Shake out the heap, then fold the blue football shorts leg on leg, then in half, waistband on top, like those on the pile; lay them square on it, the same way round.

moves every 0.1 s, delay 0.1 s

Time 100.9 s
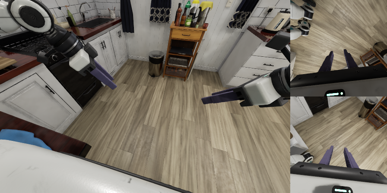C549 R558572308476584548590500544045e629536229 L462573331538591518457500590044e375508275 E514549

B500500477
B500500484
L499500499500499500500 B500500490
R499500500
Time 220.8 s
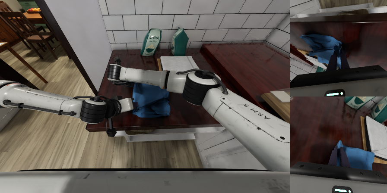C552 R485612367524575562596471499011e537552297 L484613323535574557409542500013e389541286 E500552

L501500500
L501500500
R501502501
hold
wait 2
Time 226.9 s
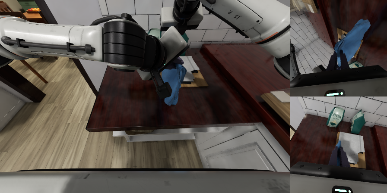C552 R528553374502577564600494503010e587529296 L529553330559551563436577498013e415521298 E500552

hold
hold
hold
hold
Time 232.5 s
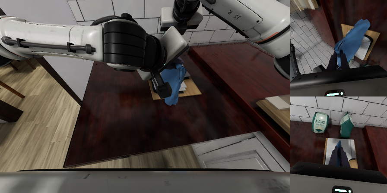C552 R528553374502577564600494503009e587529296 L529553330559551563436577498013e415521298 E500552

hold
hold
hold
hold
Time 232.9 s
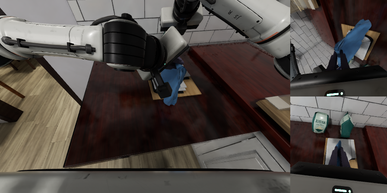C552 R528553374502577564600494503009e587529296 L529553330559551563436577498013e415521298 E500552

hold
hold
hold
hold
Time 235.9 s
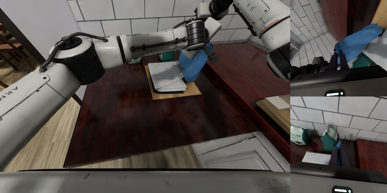C552 R567553417489569571599500515009e583528297 L571553372559537571454588493010e461532298 E500552

L500499499501500500495
L500499499
hold
hold
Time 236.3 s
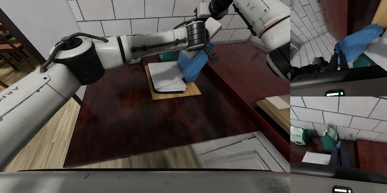C552 R567553417489569571599500515009e583528297 L572553372559537572453588493009e461532298 E500552

hold
hold
hold
hold
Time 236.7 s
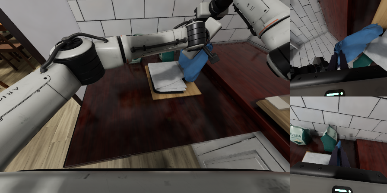C552 R567553417489569571599500515009e583528297 L572553372559537572453588493009e461532298 E500552

hold
hold
hold
hold
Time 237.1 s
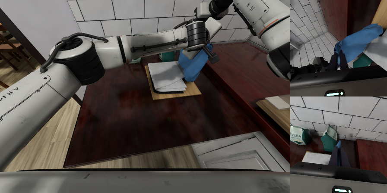C552 R567553417489569571599500515009e583528297 L572553372559537572453588493009e461532298 E500552

hold
hold
hold
R494505500500500500500 L495505499499500501500
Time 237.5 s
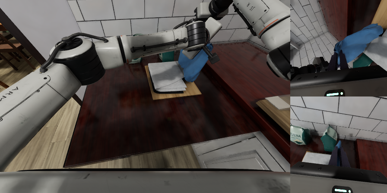C552 R567553417489569571599500515009e583528297 L572553372559537572453588493009e461532298 E500552

R488511499 L490510498499500502500
R486514498499500500500 L488512497500500503500e488498503
R486513498 L488513497500500503500e489497503
R483516498 L486515496499500503500e488505504
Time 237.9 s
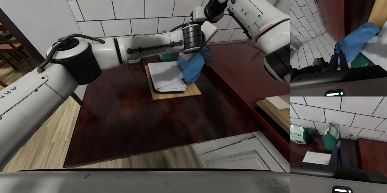C552 R563558416490570570599500515009e583531297 L568557371558539571450587493009e457532300 E500552

R481519498500500500500 L482519496499500502500e484509505
R480520497499500500500 L481521496500500502500
R479521497 L481521496500500502500
R479520497 L481520496500500502500
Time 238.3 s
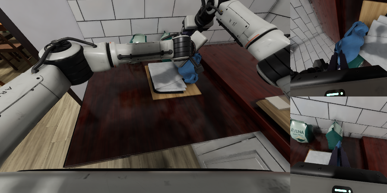C552 R554566415490571570599500514009e582536298 L560566370556542571447585492009e449537301 E500552

R479520497 L481520496500500502500
R479519498499500500500 L481520496500500502500
R479520497 L481520496500500502500e484507501
R480520497 L481521496e483507500
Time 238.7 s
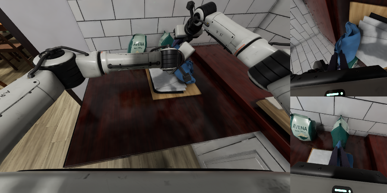C552 R545575413490572569599500514009e579540298 L551575369555543572445583492009e441541302 E500552

R479520497 L481521496499500502500
R479521498499499500500 L481521496
R481519498 L482519497500499502500
R489511499 L489511498
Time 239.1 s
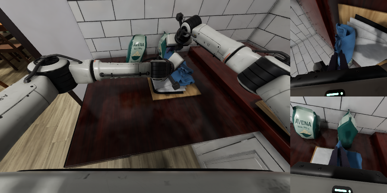C552 R536585412490573568599500515009e575544299 L543585368553545572443582491009e434546301 E500552

R497503500 L497503498
hold
hold
hold
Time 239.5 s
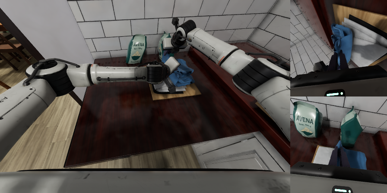C552 R534587412490573568599500515009e575545299 L541587367552545572442581491009e433547301 E500552

hold
R500499501
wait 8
R493506500 L493506498
R485513498 L486514497500501501500e487503499
R481517498499501500500 L482517497499501502500
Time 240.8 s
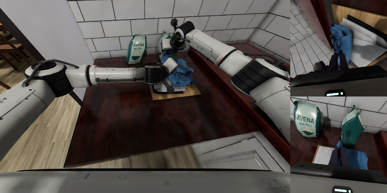C552 R531590411490573568599500515009e573546299 L538590367553546572441581492009e430548301 E500552

R482516498 L482516497
R482515498 L482516496500500501500
R482516498500500500500 L483517496500500502500
R482516498499499500500 L483516497499500502500
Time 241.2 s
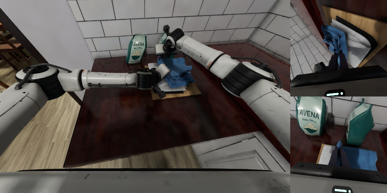C552 R523596410491574567599500514009e567548300 L530596365551547572439579491009e424551300 E500552

R482516498 L484516497499500502500
R483516498499499500500 L484515497499500502500e491501498
R484515498 L485515497499500502500
R489511498499499501500 L491510498499500501500
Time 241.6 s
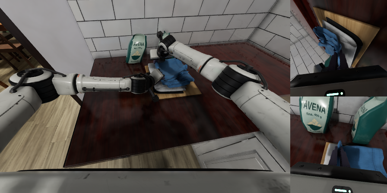C552 R516602409491574566599499515010e561550301 L523603365550549571437577490009e418552299 E500552

R494509499
hold
hold
hold
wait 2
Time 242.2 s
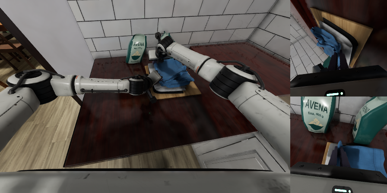C552 R516602409491574566599498516010e561550301 L522604365550550571437577490009e418553298 E500552

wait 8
R495506499 L499500499
R494503499 L498499499
R493501499 L498499499
R494500499 L498498499499500500509
R496500499
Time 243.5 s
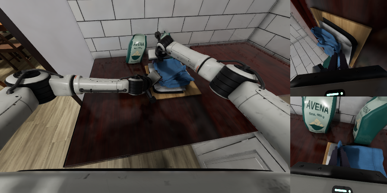C552 R515601409490575566599499516010e560550301 L521603364550550571437577490009e417552298 E500552

L500498499500500501510
L500498499500500500507
L500498500500500500515
L499497502
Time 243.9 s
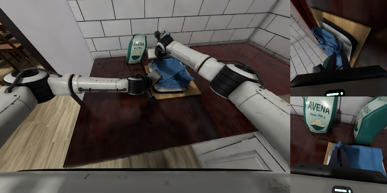C552 R514601409490575565599500516009e560550301 L521603363550550571437577490019e417551298 E500552

L499497501500500500506
L494498498
L488499495
L486500494
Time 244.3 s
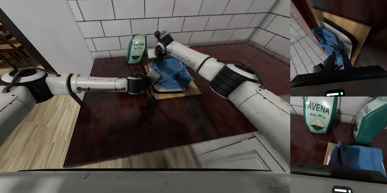C552 R514601409490575565599500516009e560550300 L519602363549551571437577490025e414551297 E500552

L487500494
L487500494e488497496
R498501500500499500500 L486500493500500500503e488496496
R498502500501499498500 L484496486
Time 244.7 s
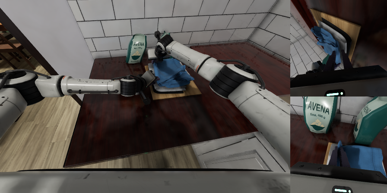C552 R514601409490575565599499516009e560550300 L513602360549550571437577490025e408550295 E500552

R498502500501500496500 L482492478500500500505
R497502499502500495500 L481490476
R498502500502500495500 L481490475499500500503
R498503500503500492500 L480490473498501501500e479487489
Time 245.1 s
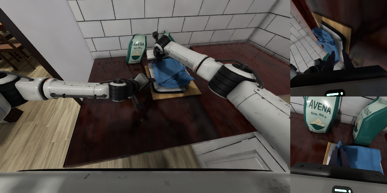C552 R514601409495574567598492516010e559550301 L505598350550550571437577490033e398549290 E500552

R498503499504499489500 L479489472497503503504
R497503499504499488500 L478490471496504504500
R498503499504500488500 L478490470496504503503
R498504499504500488500 L478490470496504503500
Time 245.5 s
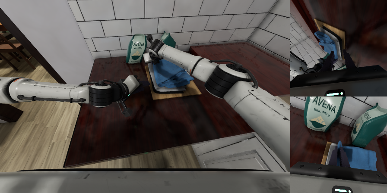C552 R513602408506570572596476516009e554549301 L496593338550555566433574489040e387542284 E500552

R498504499504499488500 L480490473496504503500e479481481
L488494484497503502500e488486488
R501503500500500498500 Le497493497
hold
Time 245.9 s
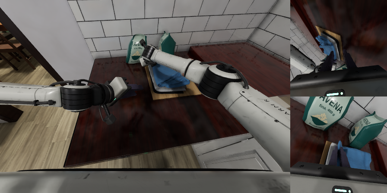C552 R512602408514565575592463515009e551550300 L489589328552560561430571489040e381536278 E500552

hold
R500502500499500499509
R500502500499500499510
R500501500499500500508
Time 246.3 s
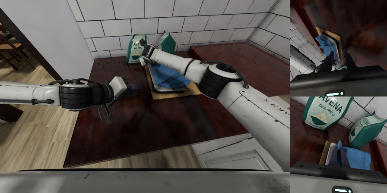C552 R512601408515565575591462515009e550549300 L489589328552560561430571489040e381536278 E500552

R500500500499500500517 L500500500
R500498500
R499497499
R496498498500500501500
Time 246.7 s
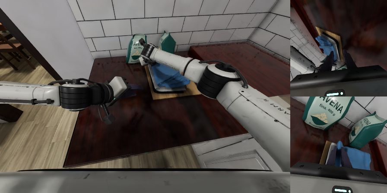C552 R512601408515566574591462515018e549549300 L489589328552560561430571489040e381536278 E500552

R492499496501500502500
R490499495
R489500495500499501500
R488500495500499502500
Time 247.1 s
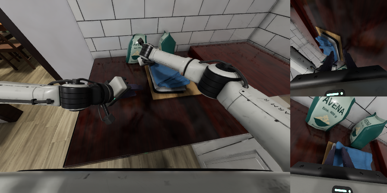C552 R508600406513565575592464515026e549549300 L489589328552560561430571489040e381536278 E500552

R489499494500500502503 L499500499500500501505
R489495491499500503500 L491498494499501503500
R489491487499500505500 L483495488497503504510
R489490485498501505500 L480494485496503505500
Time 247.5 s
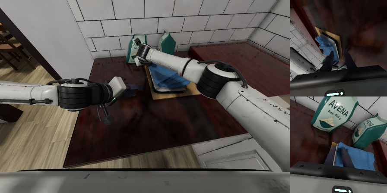C552 R503599403510566574593468516026e551548300 L486589326551562560428569489041e378533275 E500552

R490489484497501506509 L479495486495503505504
R501483479495501506500 L477495488494503506500
R513477473493501506507 L476495490494503507503
R518474469491502506500 L476495490494503507500
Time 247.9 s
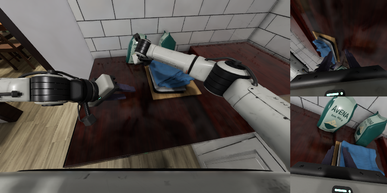C552 R502592394505571570596477516043e561546301 L476586321548571552422562488057e372527266 E500552

R519474468491502506507 L475495491494504507503
R518474469491502506500 L474495491494504507500e490491480
R520476469491502506504 L476494491494503506500
R524481469492502504500 L482496493495502505500
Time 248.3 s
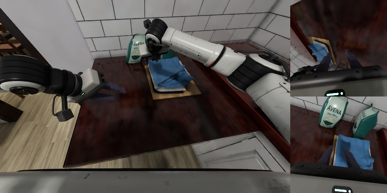C552 R510581380499579561598489516054e575541300 L465584316543579543416553487060e367524257 E500552

R528488470493501502504 L487498495496501504504
R530492471494500501500 L489498497497501504500
R531492471494500501504 L489498497498501504500
R530492470494500502500 L490498496498501504500
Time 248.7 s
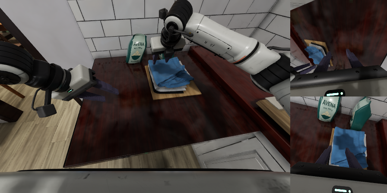C552 R522575367497584554599494515062e589540295 L459583314539584538412546487064e366524254 E500552

R530492470494501502504 L490498496497501503504
R530492471494501501500 L489498496497501503500
R530492471494500501504 L489498496497501504500
R530492470494500501500 L489498497497501504500
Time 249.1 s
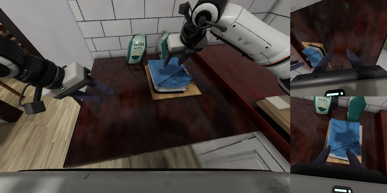C552 R535571354495588547599498515070e602539288 L454582312535587534410541486068e365524252 E500552

R528493472495500501500 L490498497498501503500
R517496483 L494498498499500502500
R506499494498500500500 L498499499500500501503
hold
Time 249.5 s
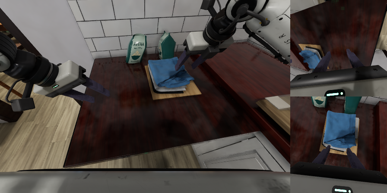C552 R544569344493590543599500515070e609539283 L451581311532589531408538486068e365524252 E500552

hold
hold
hold
hold
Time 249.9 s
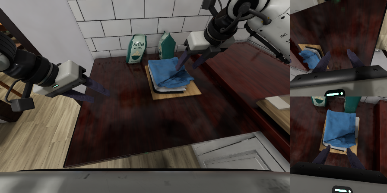C552 R545569344494591542599500515070e609538283 L451581311532589531408537486071e365524251 E500552

hold
R512500486498500501514 L496499495499500501514
R524500472497500502529 L492498490498500502528
R529500467497500503500 L491496488498501502500
R528500467497500503533 L490497488498501502515
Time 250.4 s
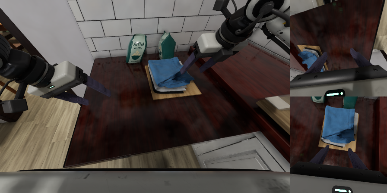C552 R553569335491592539599503515100e617539274 L448580308530591529407535486099e364524249 E500552

R527500467496500502500 L490498489498500502500
R528500468496500502514 L491497489498500502514
R528500468496500502500 L491497488498501502500
R526500469496500502500 L491498489498501502500
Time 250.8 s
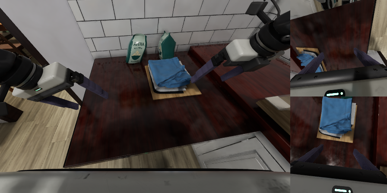C552 R565569320488593535599507515128e628538257 L444579302528592526406532486128e362526244 E500552

R515500481 L494499494
R505500494
hold
hold
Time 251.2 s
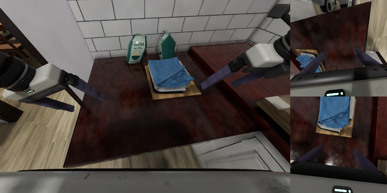C552 R569569315487594533599509515128e631538250 L443578301527593525406531486128e362526243 E500552

hold
hold
L500500500
hold
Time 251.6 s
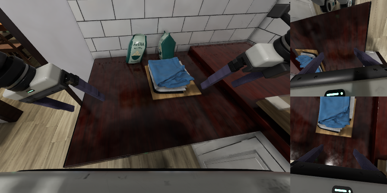C552 R569569315487594533599509515128e631538250 L443578301527593525406531486128e362526243 E500552

hold
hold
hold
hold
